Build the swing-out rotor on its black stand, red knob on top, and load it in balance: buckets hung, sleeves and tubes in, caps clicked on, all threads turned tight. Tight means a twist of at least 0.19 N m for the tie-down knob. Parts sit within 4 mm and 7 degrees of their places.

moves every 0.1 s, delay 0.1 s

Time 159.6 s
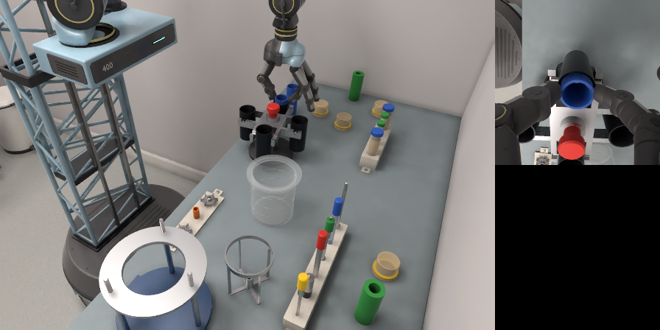C540 R528644501501600499594499466034t500470676i530595676m500527678r470595676e467477521

hold
R500500500
hold
hold
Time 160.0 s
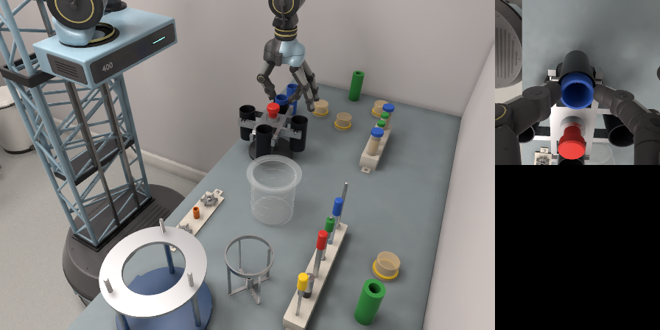C540 R528644501501600499594499466034t500470676i530595676m500527678r470595676e467477521

hold
hold
hold
hold
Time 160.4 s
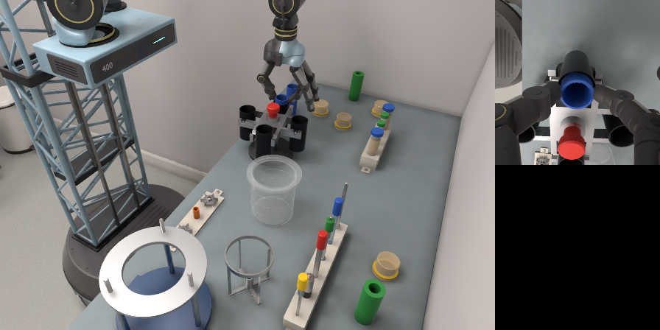C540 R528644501501600499594499466034t500470676i530595676m500527678r470595676e467477521

hold
hold
Rt500505499m500490497
Rt500501500m500498500
